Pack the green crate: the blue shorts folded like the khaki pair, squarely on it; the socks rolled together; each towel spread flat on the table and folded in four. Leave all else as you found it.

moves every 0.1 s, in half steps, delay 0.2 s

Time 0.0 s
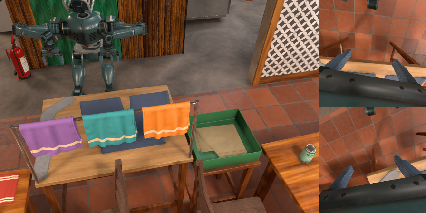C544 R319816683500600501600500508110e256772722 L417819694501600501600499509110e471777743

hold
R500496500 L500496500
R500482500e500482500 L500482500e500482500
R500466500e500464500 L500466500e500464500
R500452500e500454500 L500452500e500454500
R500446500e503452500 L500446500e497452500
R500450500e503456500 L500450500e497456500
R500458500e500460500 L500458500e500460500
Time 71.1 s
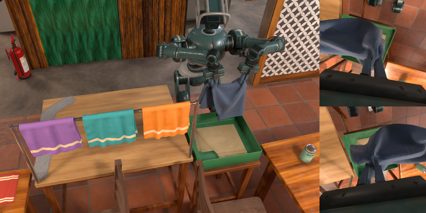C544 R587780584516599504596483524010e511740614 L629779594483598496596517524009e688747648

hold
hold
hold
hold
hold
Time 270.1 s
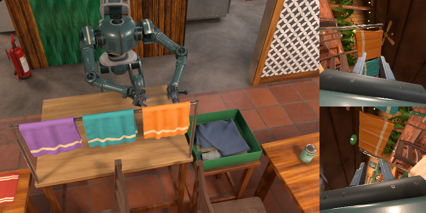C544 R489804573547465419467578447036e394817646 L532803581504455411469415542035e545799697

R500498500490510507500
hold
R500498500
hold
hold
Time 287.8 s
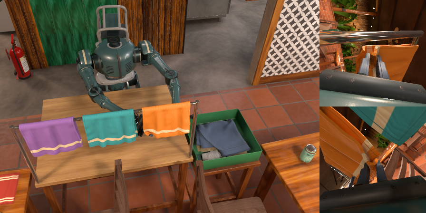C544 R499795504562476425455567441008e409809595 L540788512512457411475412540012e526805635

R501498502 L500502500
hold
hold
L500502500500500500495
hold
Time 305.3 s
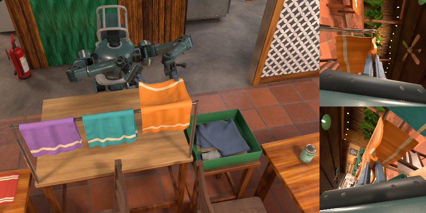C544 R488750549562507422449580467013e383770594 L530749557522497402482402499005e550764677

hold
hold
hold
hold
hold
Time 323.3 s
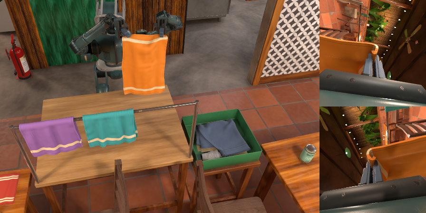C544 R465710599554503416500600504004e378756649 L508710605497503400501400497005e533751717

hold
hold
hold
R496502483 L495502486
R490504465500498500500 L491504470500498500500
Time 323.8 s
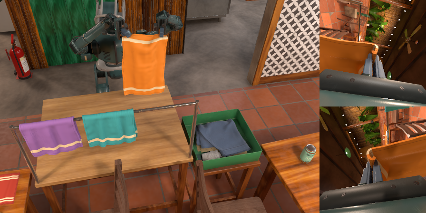C544 R465710599554503416500600504004e378756649 L508710605497503400501400497005e533751717

R484510443500496500500 L486510449
R481512430499496498500 L482512439497496500500
R479516424499496498500 L481516435497496500500
R478520427497496500500 L480520436497496500500
R478522430497496500500 L481522438498496501500e466496458
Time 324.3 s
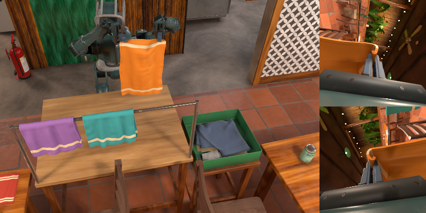C544 R462712587556503417500600503004e377759647 L505712594499503400500400497005e529750710

R479526432499496498500 L482524439498496501500e464496459
R479528434499496498500 L483526441497496500500
R480528436497496500500 L482530442497494500500
R479530439497496500500 L483532444
R479532442499496498500 L479532446500496500500
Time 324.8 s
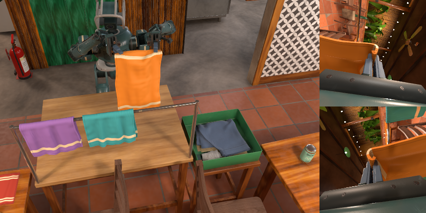C544 R456720567560501420500600501004e375767642 L500720576503501400500400499005e519750696

R480534443500496500500 L482532449
R479536446 L482536449497498500500
R481538448 L483540451497498500500
R479542449 L481544452
R477550450 L480548453
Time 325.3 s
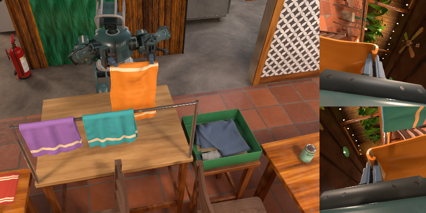C544 R451729552562500421500600500004e376773640 L495729562505500400500400500005e511755685

R480554453 L481554455e470524467
R480558453 L482558457e471526469
R479560456 L483560458e473530468
R479564459 L481564459
R480564460 L483564461
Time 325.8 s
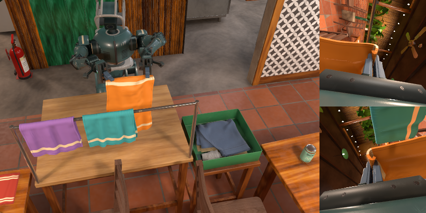C544 R446743540562500421500600500004e377780638 L490743550505500400500400500005e503762676

R484554470 L485554469
R488540479 L490540478
R493520490 L496520491
hold
L501500502
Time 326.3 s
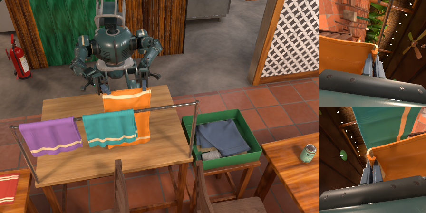C544 R443755533561500421500600500004e376787636 L486755543505500400500400500005e498769670

hold
hold
hold
hold
hold
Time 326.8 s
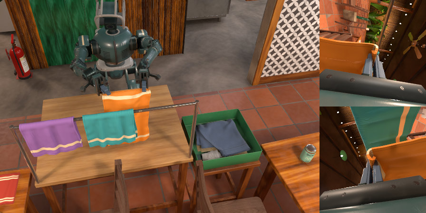C544 R443755533561500421500600500004e376787636 L486755543505500400500400500005e498769670

hold
hold
hold
hold
hold
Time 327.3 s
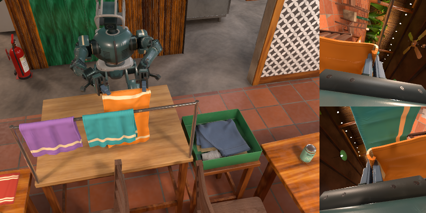C544 R443755533561500421500600500004e376786636 L486755543505500400500400500005e498769670

R495512511503500500500 L498512511503500500500
R492524523506500501500 L497526524507500503500
R489540540511500502500e429532493 L494538541509500503500
R487552551517500503500e423532498 L491548553512500504500
R485558559519500503500e425532501 L487552562518500505500
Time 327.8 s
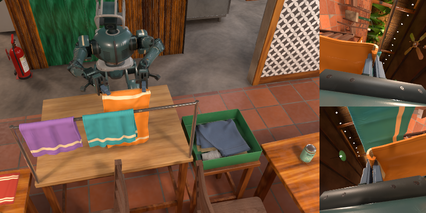C544 R442759537561503421499600504004e368791635 L485760547505504400501400496005e505767673

R485556562519500503500 L487552565521500505500
R483554563519500503500 L487552565521500505500e538478534
R483556563521500505500 L489556564519500503500e533484533
R484558560521500505500 L489558561519500503500
R485560559521500505500 L489558561519500503500
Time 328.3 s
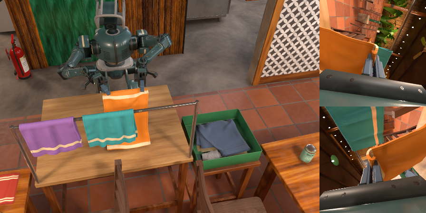C544 R438773553561518423496598520004e351798636 L482774564504520402505402480005e516763682

R487560558519500503500 L488558560521500505500
R485560559519500503500 L488558560521500505500
R484560560521500505500 L488560560519500503500
R484560560521500505500 L489558561521500502500e517492520
R485558562523500506500 L489556564522500504500e514488520
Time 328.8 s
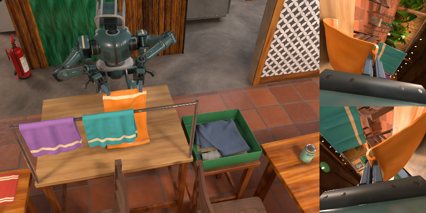C544 R434788569561533427492593535004e341804638 L478788579503536407509407465005e523763688

R484556565523500506500 L485552566525500504500
R483554566526500506500 L486552568526498506500
R483554566526500506500 L486552568526500506500
R484552567526500506500 L487552565523500506500
R485554566525500507500 L487552565523500506500e509498513
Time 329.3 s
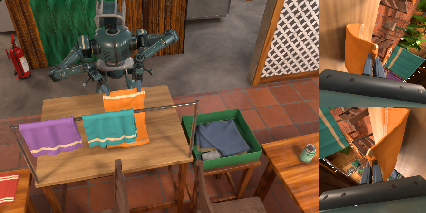C544 R430802586559549436488584553004e334807642 L474802596501554416513417446005e527761693

R485558562523500506500 L487554562522500504500
R484560560523500506500 L486556561522500504500
R485562559522500504500e480508514 L487560558522500504500
R486564556521500505500 L488562557521500505500
R486566556521500505500 L488562557521500505500
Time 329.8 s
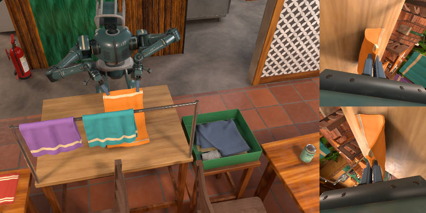C544 R427816602556563447484571568004e328810645 L470817612499569428516429431005e530762695

R486564556522500507500 L490562556519500503500e503508498
R486564556522500507500 L488562557519500503500e502506496
R486566556521500505500 L488562557521500505500
R486564556519500503500 L488562557521500505500
R487564558519500503500 L488562557519500503500
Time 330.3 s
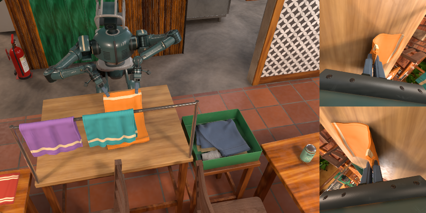C544 R423833616553574459481558580004e323814649 L467833626495581441519443420005e531765694

R487562558519500506500 L488562557518500502500
R486564556519500506500 L487562555518500505500
R486562556521500505500 L486558556518502505500e499516488
R486560556519500503500 L487552558518502505500
R487548548515500504500 L490538548517500503500
